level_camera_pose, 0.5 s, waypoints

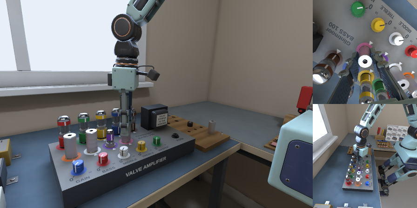R -85 195 466, -1 100 -1, -1 -1 -100, 27. Base. Camera 297, 1 24 97, 100 -5 0
R479549366499600499499499400027 B500500500

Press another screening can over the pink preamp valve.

R479548367499600499498499400014
